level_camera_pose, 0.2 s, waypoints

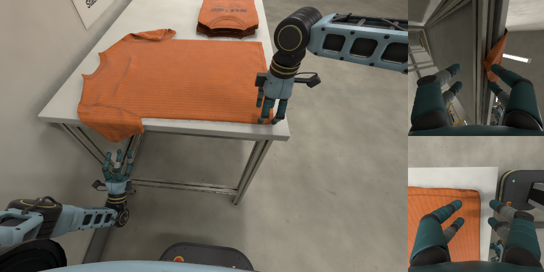R 179 393 365, 1 100 0, -10 0 -100, 46, tips 19 -31 131, 19 31 131, -19 31 131, -19 -31 131. L -298 574 327, 8 -62 78, -6 -78 -62, 50, tips 19 33 131, 19 -33 131, -19 -33 131, -19 33 131. Base. Head 6 54. Camera 1241, 0 81 58, 100 0 0
R545598341501600500490500400046t500500500i500500500m500500500r500500500 L425644332508438578494422438050t500500500i500500500m500500500r500500500 B500500500 E500500

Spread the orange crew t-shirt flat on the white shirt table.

R545601341500600500491500400046m500501500r500499500 L427639336507437577494423437050m500501500
